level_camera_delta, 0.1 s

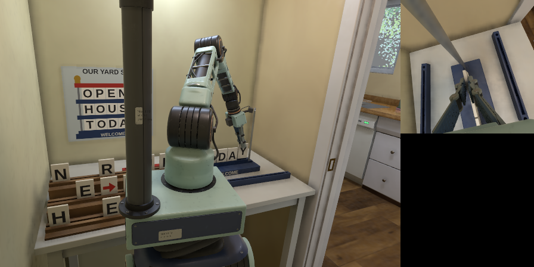R 242 436 1252, 33 93 14, 40 0 -92, 7. Base. Camera 572, 2 30 95, 100 -6 0

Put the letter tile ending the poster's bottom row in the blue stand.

R500502500501501500493
